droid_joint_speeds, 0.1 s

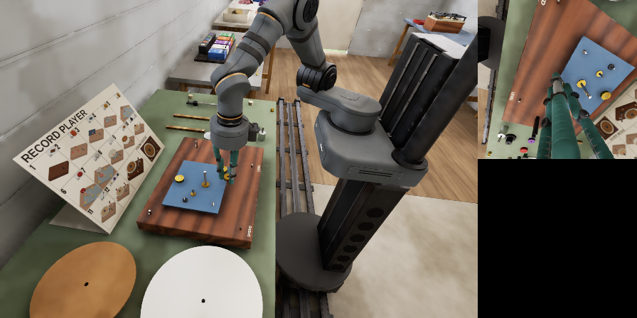R joints 34 -84 35 99 -14 54 -121, 435 206 123, -1 -1 -100, 39 92 -1, 25. Torso joints 743. Base. Camera 370 729 651, 5 -75 -66, -99 -12 6

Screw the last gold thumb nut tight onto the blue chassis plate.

[-0.69, 0.46, 0.33, -0.65, -0.16, 0.37, -0.72, 1.00, 0.000, 0.000, 0.000, 0.00]
